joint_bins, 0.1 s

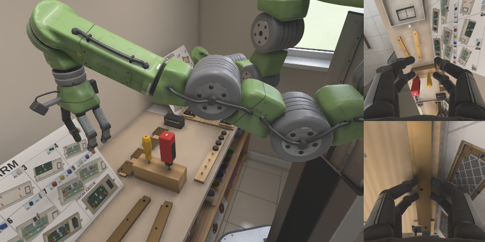R joints 78 13 59 17 35 -108 -7, 191 -702 33, 1 0 -100, 80 -59 0, 22, tips 18 -19 146, 18 19 146, -18 19 146, -18 -19 145. L joints -21 58 44 13 115 154 -93, 634 -19 336, 0 0 -100, 66 -75 0, 39, tips 18 27 147, 18 -27 147, -18 -27 147, -18 27 147. Torso joints 782. Base. Camera 484 453 676, -13 -82 -56, -98 18 -3

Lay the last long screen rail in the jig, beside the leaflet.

128 128 128 128 128 128 128 45 128 115 133 128 146 136 128 146 136 128 110 136 128 128 128 128 128 128 128 79 128 128 128 128 128 128 128 128 128 128 128 128 128 128 128 128
